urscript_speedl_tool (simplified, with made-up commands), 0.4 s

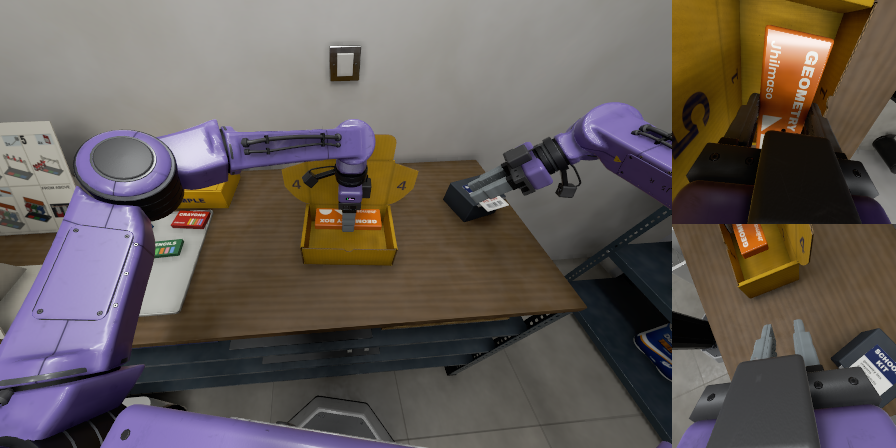R 319 379 424, -64 75 13, 20 0 98, 26. L 30 465 424, 0 100 0, -3 0 -100, 60. Base. Head 7 49. Camera 580, 0 76 65, 100 0 0

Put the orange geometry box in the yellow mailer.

right: speedl(in_tool([0.000, 0.000, 0.000, 0.00, 0.00, 0.00]), a=5)
right: rq_move(184)
left: speedl(in_tool([0.002, -0.002, 0.153, 0.00, 0.00, -0.02]), a=5)
left: rq_move(99)
set_base([0.000, 0.000, 0.000])
set_head([0.00, 0.00])
